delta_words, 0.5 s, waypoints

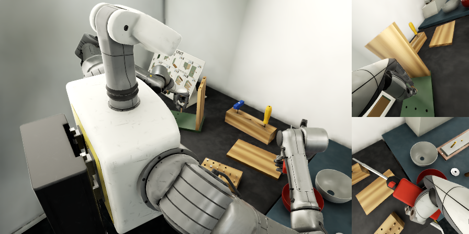R 401 789 732, -56 69 45, 74 66 -9, 0, tips 17 39 130, 23 56 131, 5 48 130, -11 56 129. L 32 854 1185, 0 100 0, -97 0 -23, 0, tips 17 -41 134, 18 -62 135, 7 -47 74, -11 -45 66. Base. Camera 1736, 0 61 79, 100 0 0

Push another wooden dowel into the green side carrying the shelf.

R right 1 near 1 tipnear 1t494520493i499487495m500499500r499498500 L left 16 down 59 away 87 cw 1t501496499i500503499m500500500r500500501 B500499500
